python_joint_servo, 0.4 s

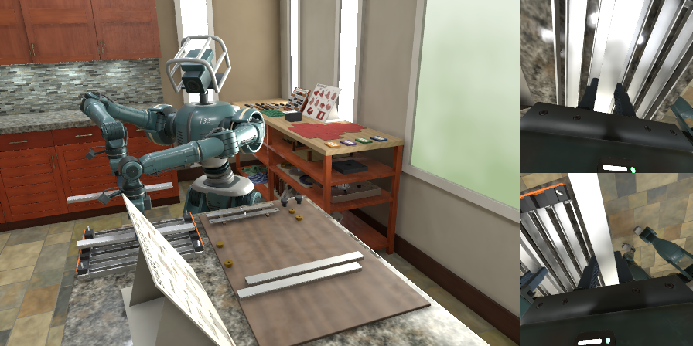R joints 117 18 -113 87 -63 79 106, 481 -59 1046, 0 0 -100, -71 -70 0, 29. L joints 97 13 -103 52 -77 84 -8, 606 112 976, 1 -2 -100, -72 -70 0, 29. Torso joints 400. Base. Camera 1390 913 1524, -85 -41 -33, -43 90 -3
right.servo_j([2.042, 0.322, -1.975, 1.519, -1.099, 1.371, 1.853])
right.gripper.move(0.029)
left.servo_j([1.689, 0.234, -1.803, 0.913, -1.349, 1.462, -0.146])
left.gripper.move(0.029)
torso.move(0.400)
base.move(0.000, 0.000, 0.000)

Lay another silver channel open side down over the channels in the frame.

right.servo_j([2.043, 0.322, -1.975, 1.520, -1.099, 1.372, 1.854])
right.gripper.move(0.000)
left.servo_j([1.689, 0.258, -1.803, 0.954, -1.355, 1.440, -0.129])
left.gripper.move(0.000)
